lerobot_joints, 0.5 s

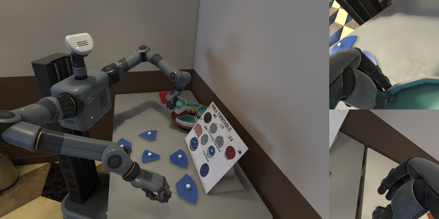R joints 110 105 -123 116 74 -28 37, 600 -395 203, 16 2 -99, 98 12 16, 26, tips 16 25 123, 25 68 124, 6 68 124, -13 40 67. L joints 90 89 -90 111 123 -89 -109, 465 327 154, 18 18 -97, 81 53 26, 0, tips 17 -38 123, 24 -53 125, 6 -52 124, -13 -42 57. Torso joints 567. Base. Camera 752 -849 841, -24 83 -51, 96 29 2
{"right_j1.pos": 110.3, "right_j2.pos": 104.6, "right_j3.pos": -122.9, "right_j4.pos": 116.0, "right_j5.pos": 74.2, "right_j6.pos": -28.3, "right_j7.pos": 36.7, "right_grip.pos": 27, "right_thumb_x.pos": 16.3, "right_thumb_y.pos": 25.4, "right_thumb_z.pos": 123.4, "right_index_x.pos": 25.4, "right_index_y.pos": 68.0, "right_index_z.pos": 124.3, "right_middle_x.pos": 5.6, "right_middle_y.pos": 67.8, "right_middle_z.pos": 124.2, "right_ring_x.pos": -13.1, "right_ring_y.pos": 40.4, "right_ring_z.pos": 66.8, "left_j1.pos": 90.1, "left_j2.pos": 88.8, "left_j3.pos": -90.4, "left_j4.pos": 111.5, "left_j5.pos": 123.4, "left_j6.pos": -88.8, "left_j7.pos": -109.4, "left_grip.pos": 0, "left_thumb_x.pos": 16.9, "left_thumb_y.pos": -38.0, "left_thumb_z.pos": 123.2, "left_index_x.pos": 24.0, "left_index_y.pos": -52.9, "left_index_z.pos": 125.1, "left_middle_x.pos": 5.6, "left_middle_y.pos": -52.3, "left_middle_z.pos": 124.1, "left_ring_x.pos": -13.5, "left_ring_y.pos": -41.9, "left_ring_z.pos": 57.1, "t1.pos": 566.7, "forward.pos": 0.0, "left.pos": 0.0, "turn_left.pos": 0.0}

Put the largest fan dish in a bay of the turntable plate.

{"right_j1.pos": 110.3, "right_j2.pos": 104.7, "right_j3.pos": -122.9, "right_j4.pos": 116.0, "right_j5.pos": 74.2, "right_j6.pos": -28.2, "right_j7.pos": 36.6, "right_grip.pos": 27, "right_thumb_x.pos": 16.4, "right_thumb_y.pos": 25.2, "right_thumb_z.pos": 123.0, "right_index_x.pos": 25.8, "right_index_y.pos": 67.9, "right_index_z.pos": 124.3, "right_middle_x.pos": 5.6, "right_middle_y.pos": 67.9, "right_middle_z.pos": 124.2, "right_ring_x.pos": -13.1, "right_ring_y.pos": 40.4, "right_ring_z.pos": 66.9, "left_j1.pos": 85.5, "left_j2.pos": 90.8, "left_j3.pos": -91.3, "left_j4.pos": 112.6, "left_j5.pos": 115.0, "left_j6.pos": -92.2, "left_j7.pos": -129.8, "left_grip.pos": 0, "left_thumb_x.pos": 21.9, "left_thumb_y.pos": -72.9, "left_thumb_z.pos": 104.0, "left_index_x.pos": 22.0, "left_index_y.pos": -31.8, "left_index_z.pos": 114.8, "left_middle_x.pos": 5.6, "left_middle_y.pos": -35.9, "left_middle_z.pos": 114.1, "left_ring_x.pos": -13.2, "left_ring_y.pos": -41.2, "left_ring_z.pos": 57.5, "t1.pos": 566.9, "forward.pos": 0.0, "left.pos": 0.0, "turn_left.pos": 0.0}
